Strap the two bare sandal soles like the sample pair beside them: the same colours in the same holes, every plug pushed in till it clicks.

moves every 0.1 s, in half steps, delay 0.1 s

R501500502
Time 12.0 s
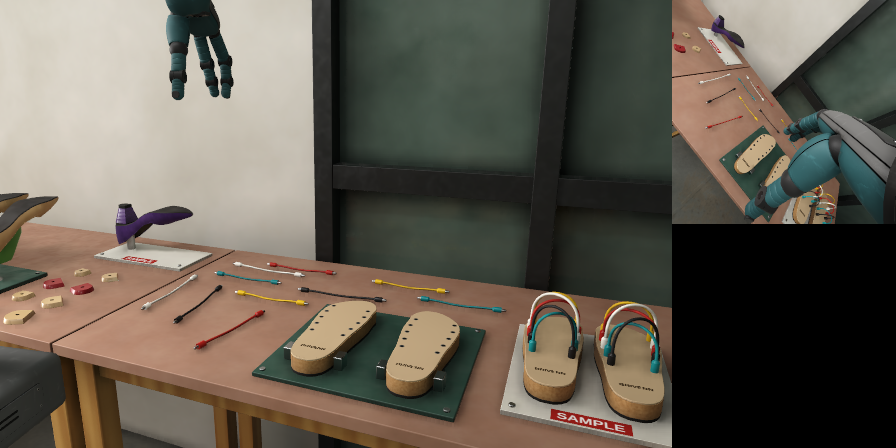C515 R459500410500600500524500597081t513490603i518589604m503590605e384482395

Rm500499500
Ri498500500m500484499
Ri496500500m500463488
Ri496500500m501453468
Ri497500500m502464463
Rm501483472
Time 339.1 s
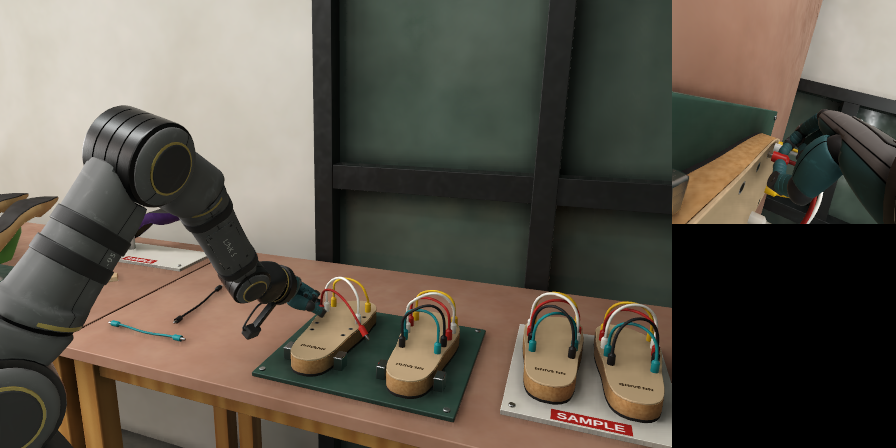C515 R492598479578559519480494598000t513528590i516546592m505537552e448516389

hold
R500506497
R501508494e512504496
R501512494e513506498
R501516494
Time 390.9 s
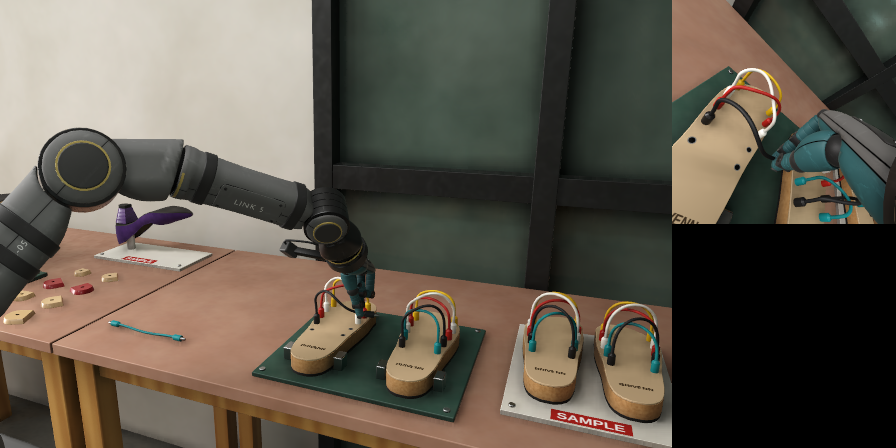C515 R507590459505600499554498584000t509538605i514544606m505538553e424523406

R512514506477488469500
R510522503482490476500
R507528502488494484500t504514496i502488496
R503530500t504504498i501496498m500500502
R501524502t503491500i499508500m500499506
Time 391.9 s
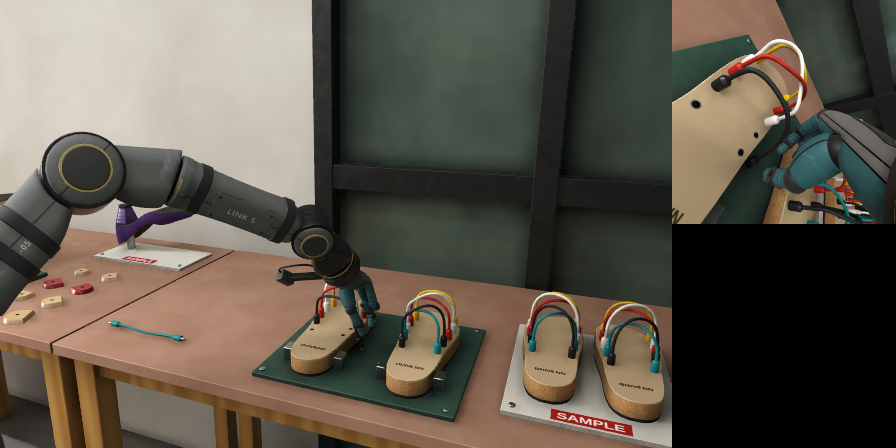C515 R510597460525596486547500588013t513521604i513558605m505536561e422524410

R502496499i500499500
R503490498
R508480497
R512466493
R516458491
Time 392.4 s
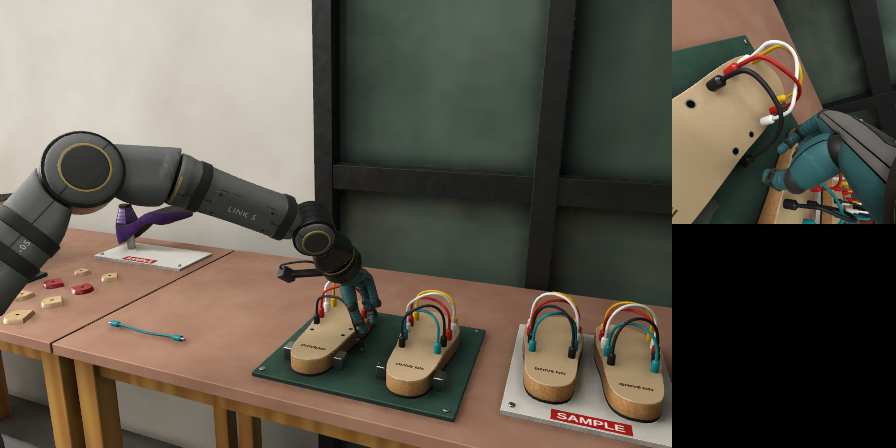C515 R511595459525596486547500588013t513521604i513557605m505536562e422524410

R516460491
R511470494
hold
hold
R502498499
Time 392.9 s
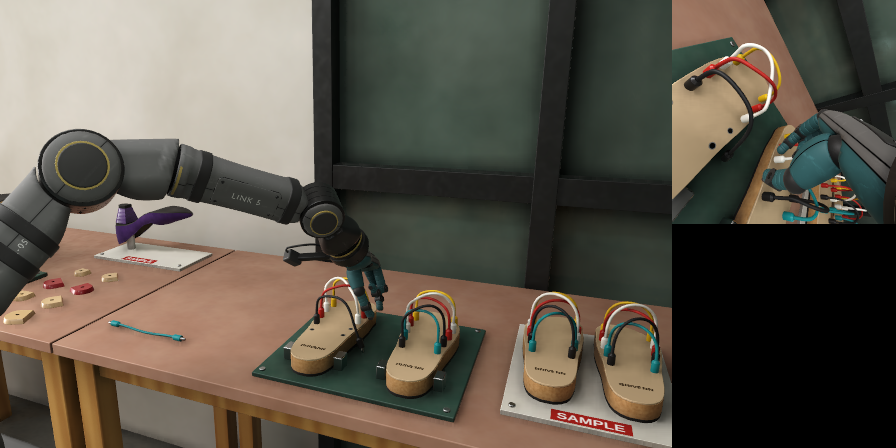C515 R513588458525596486547500588013t513521604i513557605m505536562e422524409

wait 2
R497500500504500505500t500504500i500497500
R496500498507502510500t500504499
R492500496513502518500t501511497i502490497m500500498
R488502497517504523500t500501500i500498500m500500501
R486506495517504527500t500506499i500494499m500500499
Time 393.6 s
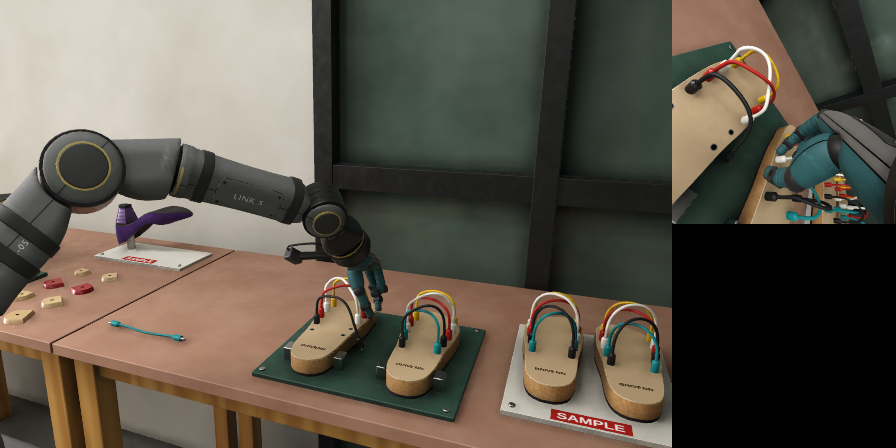C515 R512589458518598490548499588003t513528603i514551604m505536561e424523407

R486512495517504527500t499496502i499504502m500500501
R490522497513504521500t500503500i500498500
R493532498508502514500t500497501i500503501e511512502
R497532500
R500526500
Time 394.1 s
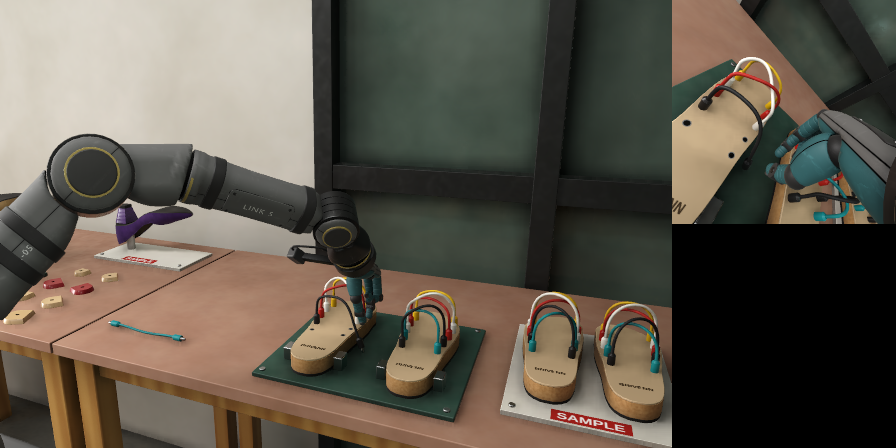C515 R510593457503600500551499586004t513528604i513552605m505536562e428525406

R500516500t500498500
hold
hold
hold
R497508502
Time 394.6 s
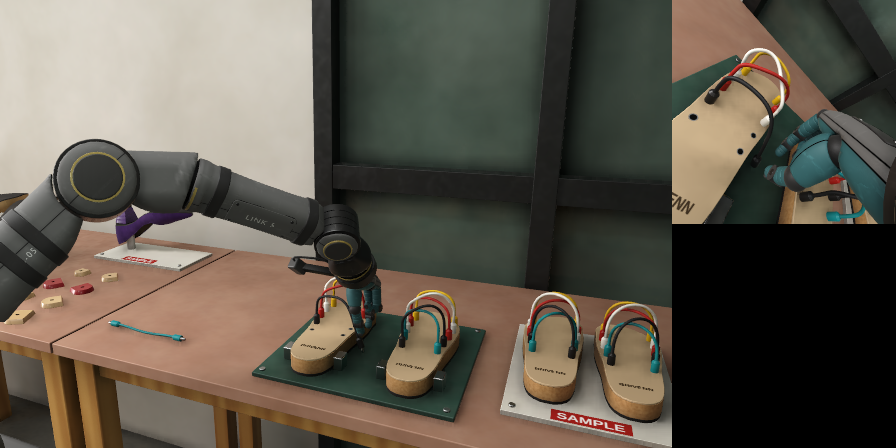C515 R509596457502600500551499586007t513525604i513553605m505536562e428526406

R494516505502498499500
R489522508502496499500
R487520509t500502500i500497500
R486516508t500505500i500495500
R486510508i500495500
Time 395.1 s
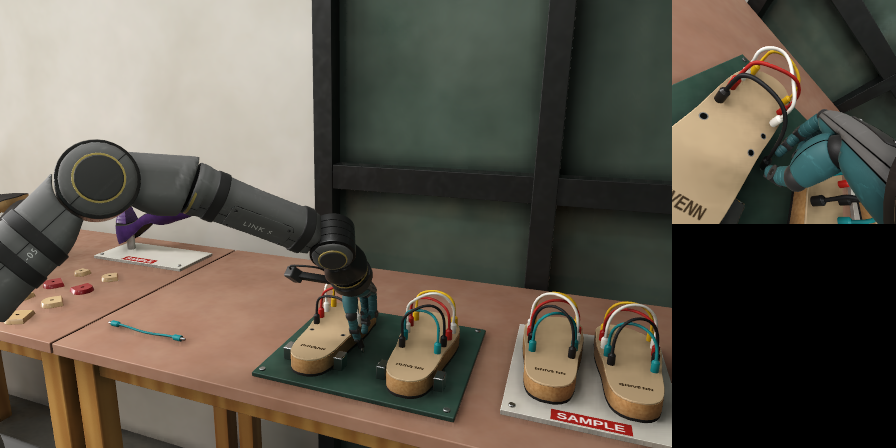C515 R507600459503600501549498587005t513527604i513551606m505536562e428526406

Rt500504500i501495500
R495502504t500504500i501495500
Rt500504500i501495500
Rt499504500i500494499
Rt500505500i501494499
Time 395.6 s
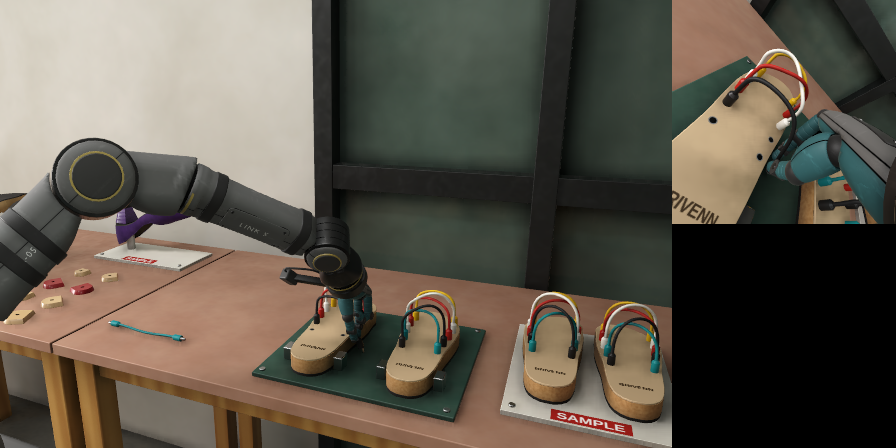C515 R506600459503600501549498587000t513531605i514546606m505536562e427525407

Rt500506500i501494498
Rt500505499i501497499
R502498499501500502500t500509497i501489497
R502486499504502505500i501488496m500500498
R502470499506504508500
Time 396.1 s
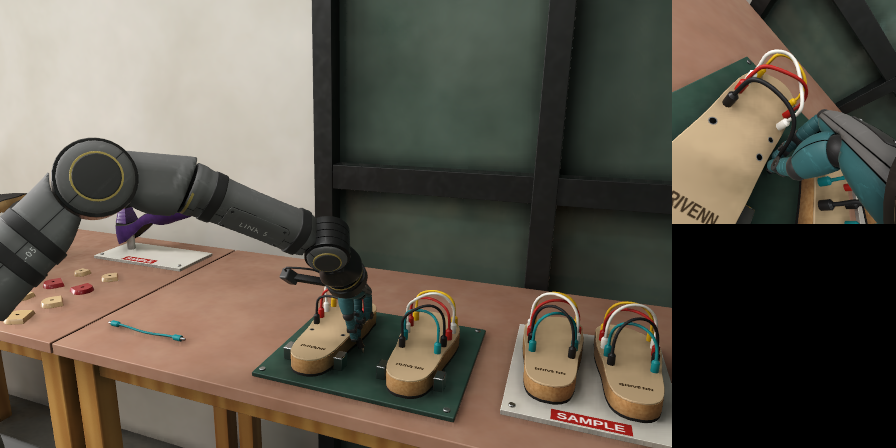C515 R506600459502600501549498587000t513533605i514545606m505536562e427525406

R499450498511508514500t500510496i502488496m500500497
R496440498514512522500t500511496i502488496m500500497
R492448496521518532500t500513495i502487495
R488468494526522538500t500514495i502487495m500500497
R486486491529524543500
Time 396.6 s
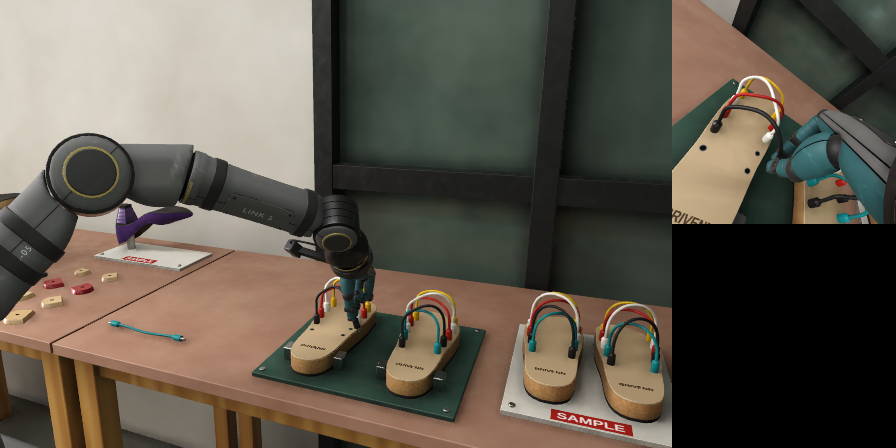C515 R504590459484598514559498581000t514532605i514543606m505536557e428524403

R484498492528524541500m500500497
R486506495523518531500
R489512498514512519500m500500498
Rm500501498
hold
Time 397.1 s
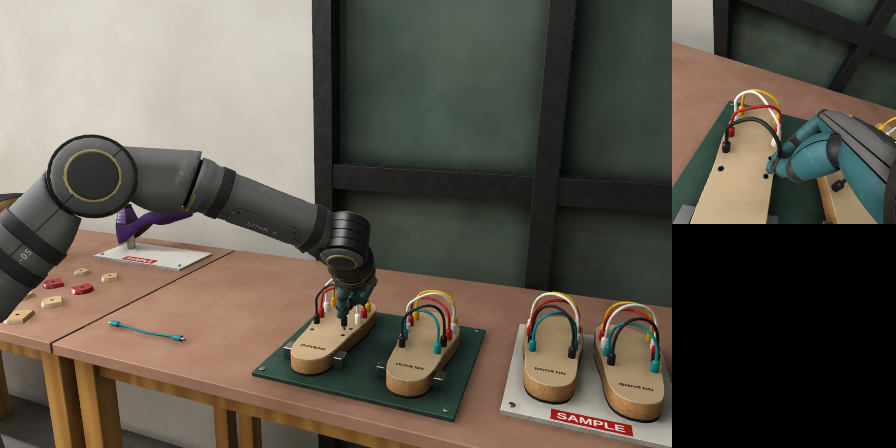C515 R501590458467589531568500573000t514532605i514543606m505536554e430524400

R500500500501500502500
R500500500
hold
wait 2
R500504497
R501508494
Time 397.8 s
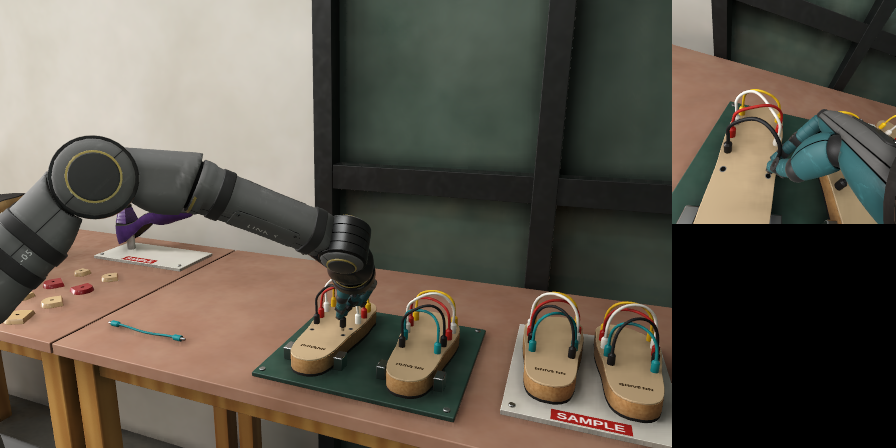C515 R501590458466589531568500573000t514532605i514543606m505537553e430524400

R501510494
R502510499
R500510503
R499510506
R496510508
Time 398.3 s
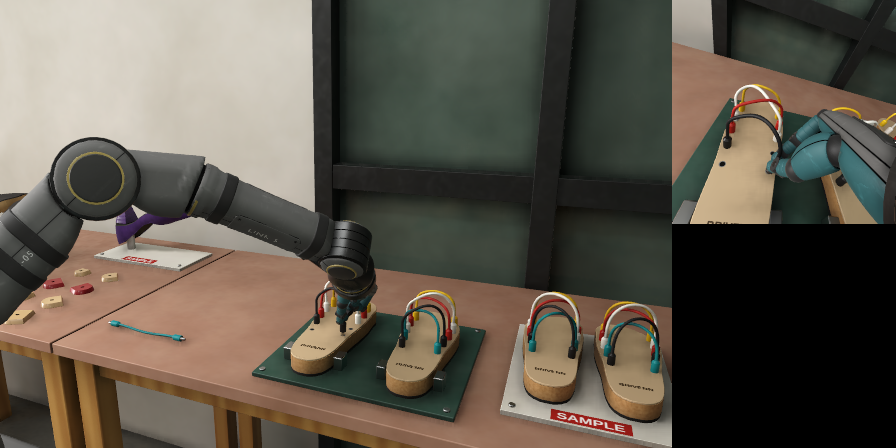C515 R501592458466589531568500573000t514532605i514543606m505537553e431524400

R494508509t500515494i502486494
R496508508t501518493i503484493
Rt500520492i502481491
R500504503t499513495i498487494
Rt500508498i500492497m500500502
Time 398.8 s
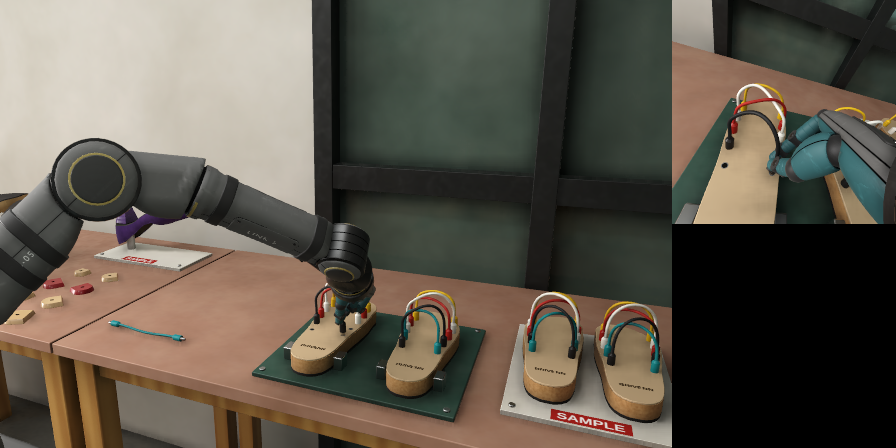C515 R500593459466589532569500573000t513534605i515543605m505537553e431525401

Rm500500503
Rm500499504
R500508503
R500514503m500500502
R501520502
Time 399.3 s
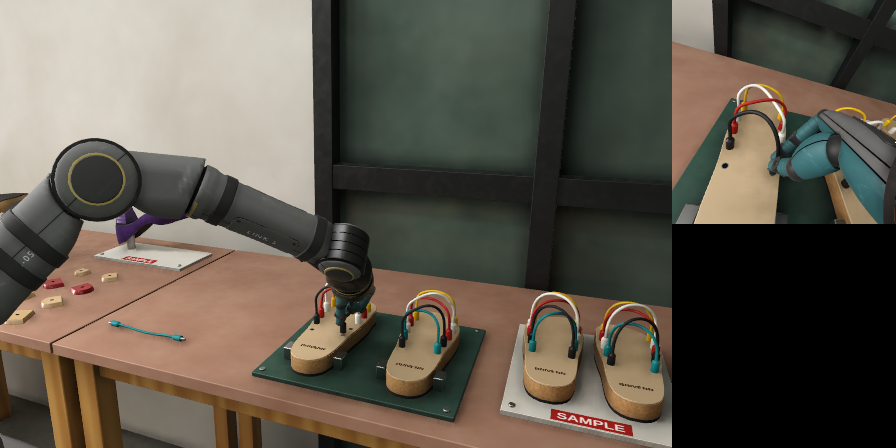C515 R500593459466589532569500573000t513534605i515544606m505537557e431525401

R500522500m500500501
R500522500
R500520500
Rt501508497
hold
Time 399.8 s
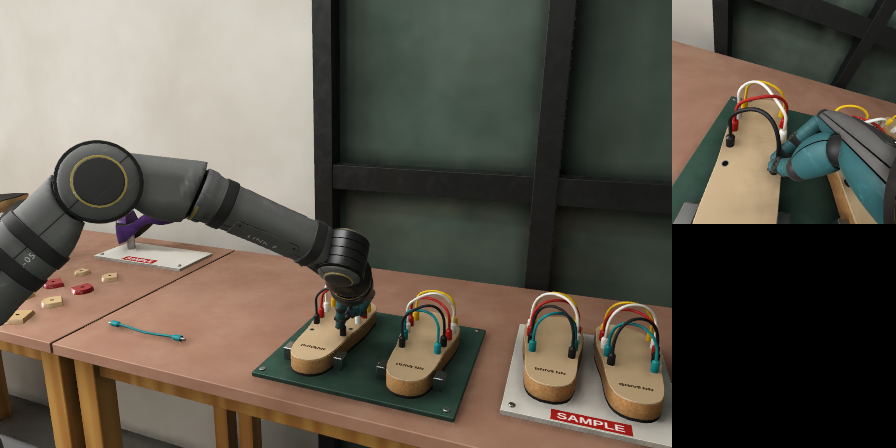C515 R500595459467589532568500573000t513533605i515543606m505537558e432525401

hold
R500506500t500508498i500494498m500500501
R500500500t500502499i499500500m500500502
Rt500497499i499507500m500500504
R500500500t500494500i498509500
